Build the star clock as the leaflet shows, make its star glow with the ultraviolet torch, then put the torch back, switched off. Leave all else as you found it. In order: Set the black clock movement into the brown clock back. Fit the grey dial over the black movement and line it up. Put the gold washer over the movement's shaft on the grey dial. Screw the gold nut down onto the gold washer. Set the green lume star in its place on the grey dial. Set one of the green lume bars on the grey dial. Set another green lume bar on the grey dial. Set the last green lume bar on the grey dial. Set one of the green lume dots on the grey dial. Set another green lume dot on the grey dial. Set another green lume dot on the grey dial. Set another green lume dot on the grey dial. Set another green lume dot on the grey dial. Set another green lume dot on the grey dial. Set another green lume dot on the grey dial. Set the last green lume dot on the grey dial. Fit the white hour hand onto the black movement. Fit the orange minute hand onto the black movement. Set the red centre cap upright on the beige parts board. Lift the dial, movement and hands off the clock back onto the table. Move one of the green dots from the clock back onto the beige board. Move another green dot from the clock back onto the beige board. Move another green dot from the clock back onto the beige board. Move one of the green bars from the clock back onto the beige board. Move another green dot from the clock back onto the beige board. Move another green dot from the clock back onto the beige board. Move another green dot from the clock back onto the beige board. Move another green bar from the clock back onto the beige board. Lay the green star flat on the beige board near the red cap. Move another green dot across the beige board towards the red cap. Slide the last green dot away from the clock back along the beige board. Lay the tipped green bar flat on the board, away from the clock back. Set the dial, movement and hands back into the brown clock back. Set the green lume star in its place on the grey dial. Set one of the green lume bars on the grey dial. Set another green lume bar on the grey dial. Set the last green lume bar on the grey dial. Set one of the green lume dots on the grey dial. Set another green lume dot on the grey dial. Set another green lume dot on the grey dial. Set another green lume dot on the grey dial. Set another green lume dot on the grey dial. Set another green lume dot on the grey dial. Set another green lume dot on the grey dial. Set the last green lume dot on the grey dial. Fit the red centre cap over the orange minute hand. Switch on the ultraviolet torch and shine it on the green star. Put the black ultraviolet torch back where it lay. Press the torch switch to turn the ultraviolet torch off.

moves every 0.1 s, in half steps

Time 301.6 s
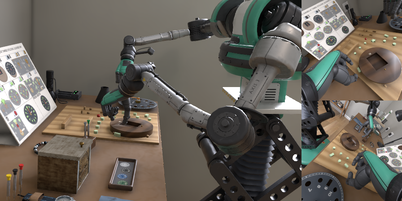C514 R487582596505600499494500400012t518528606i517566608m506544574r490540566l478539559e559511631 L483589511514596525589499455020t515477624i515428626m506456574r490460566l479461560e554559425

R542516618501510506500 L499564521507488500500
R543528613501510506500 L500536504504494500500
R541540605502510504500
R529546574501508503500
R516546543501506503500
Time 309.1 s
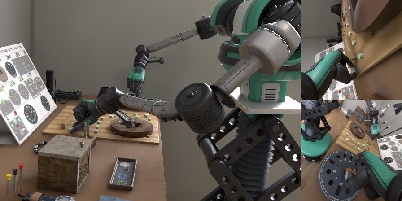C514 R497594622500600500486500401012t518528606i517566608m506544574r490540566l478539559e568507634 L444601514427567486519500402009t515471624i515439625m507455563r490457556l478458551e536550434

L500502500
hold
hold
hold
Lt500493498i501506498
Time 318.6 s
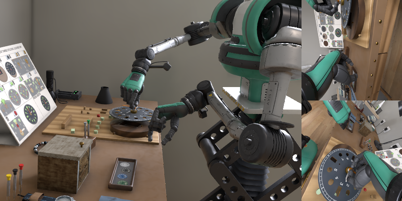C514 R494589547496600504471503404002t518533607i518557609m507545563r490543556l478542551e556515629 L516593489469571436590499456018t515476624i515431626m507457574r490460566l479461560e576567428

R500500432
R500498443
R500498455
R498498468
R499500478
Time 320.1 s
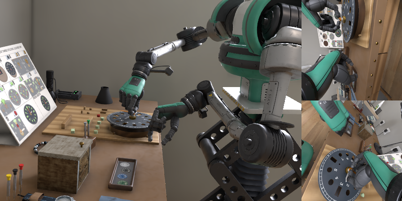C514 R494590534493600505469503405002t518533607i518557609m507545563r490543556l478542551e548522623 L516594489469571436590499456018t515476624i515431626m507457574r490460566l479461560e576567428

hold
R500498500
hold
R498500499499500502500
hold
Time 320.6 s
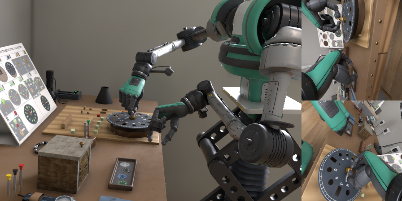C514 R493590534493600505469502405002t518533607i518557609m507545563r490543556l478542551e548522623 L516594489469571436590499456018t515476624i515431626m507457574r490460566l479461560e576567428

R501500498
R501500498
hold
R500500500
R500500500
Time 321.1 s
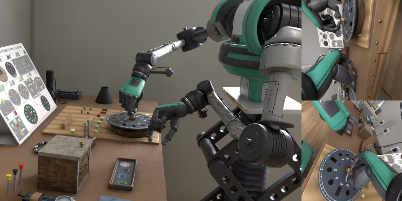C514 R493590534493600504469502405002t518533607i518557609m507545563r490543556l478542551e548522623 L516594489469571436590499456018t515476624i515431626m507457574r490460566l479461560e576567428

R500500500
hold
hold
hold
hold
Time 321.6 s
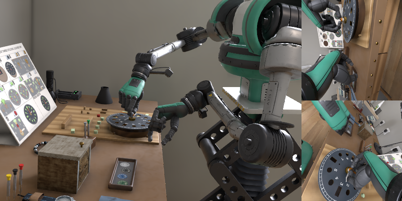C514 R493591534493600504469502405002t518533607i518557609m507545563r490543556l478542551e548522623 L516594489469571436590499456018t515476624i515431626m507457574r490460566l479461560e576567428

R503500499
R503502499502500501500
R500504500
R500504500
R500504500
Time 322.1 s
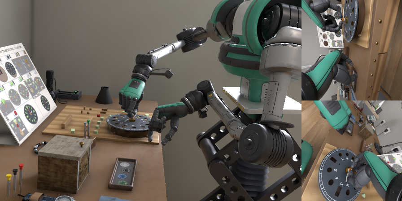C514 R493592534492600505469502405002t518533607i518557609m507545563r490543556l478542551e548523622 L516594489469571436590499456018t515476624i515431626m507457574r490460566l479461560e576567428

R500504500
R500502500
hold
hold
R501500498500502500500
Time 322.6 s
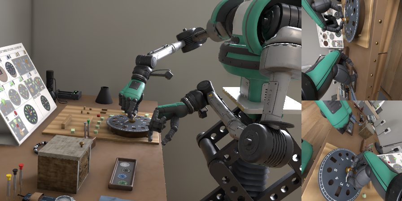C514 R493593534492600505469502405002t518533607i518557609m507545563r490543556l478542551e548523622 L516594489469571436590499456018t515476624i515431626m507457574r490460566l479461560e576567428

R501500498500504500500
R500500500
R500500500
R500502500
hold
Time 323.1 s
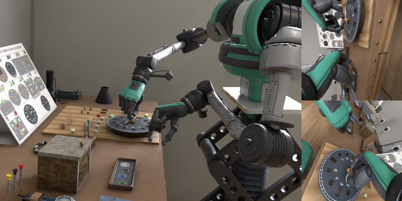C514 R493594534492600505467502406002t518533607i518557609m507545563r490543556l478542551e548524622 L516594489469571436590499456018t515476624i515431626m507457574r490460566l479461560e576567428

R500502500
hold
hold
R500500500
hold
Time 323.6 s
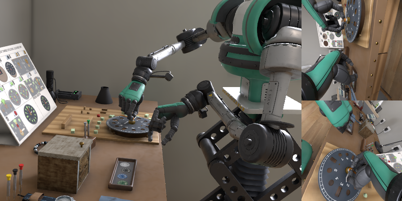C514 R493594534492600505467502406002t518533607i518557609m507545563r490543556l478542551e548524622 L516593489469571436590499456018t515476624i515431626m507457574r490460566l479461560e576567428

hold
Rt500510495i502491495 L469470474507504497500
Rt500499500i500499500 L435440446513508494500
Ri500501500 L415420424522514488500e468452415
Rt500498500i500502500 L412412418527520484500e469438401
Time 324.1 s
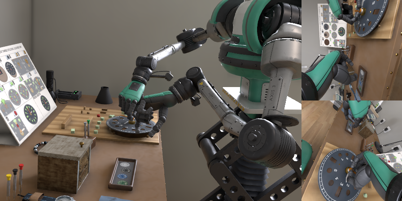C514 R493594534492600505467502406003t518532607i518557609m507545563r490543556l478542551e548524622 L503582478470579447586499449018t515476624i515431626m507457574r490460566l479461560e572562418

Rt500497500i499503500 L418404416530522481500e474428402
Rt500494501i499507500m500499503r500499502l501499502 L429406421531524479500
Rt499492499i498510499m500499507r500497504l500499503 L445406426531524477500
Rt499496499i499508499m500499509r500498507l501497504 L457406429529522476500
R500494500l501499505 L471408433529522476500
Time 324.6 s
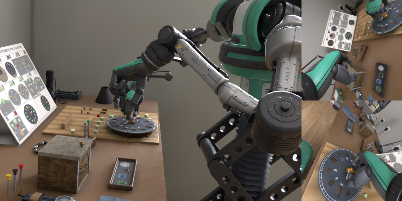C514 R493594534492600505467502406015t517525607i517567608m507543570r490540561l478539554e548524622 L488558459479594475574499432018t515476624i515431626m507457574r490460566l479461560e567543396

R500490500m499500505r500500504 L485410437527522475500
R500484500l501500503 L501412442527522472500
R502482501r500500502l500500502 L511416448525522471500
R502482501r500500502l500500502 L522432464519518477500
R500484500 L529454480513512482500
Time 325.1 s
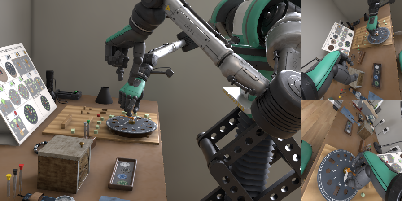C514 R493590534492600505467502406015t517525607i517568608m506543574r490541565l478539559e548523623 L491537447496600498560500420018t515476624i515431626m507457574r490460566l479461560e565532390

R500490500 L521480492507506488500
hold
hold
hold
hold
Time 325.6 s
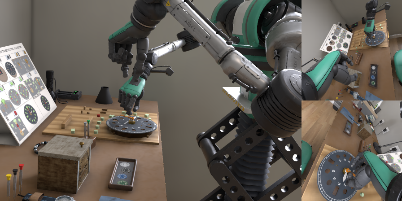C514 R493589534492600505467502406015t517525607i517568608m506543574r490541566l478539559e548522623 L492536447500600500559500419018t515476624i515431626m507457574r490460566l479461560e565532389

hold
R482498529499486497500
R463498560499470497500
R446508580498454496500
R443522585497444493500
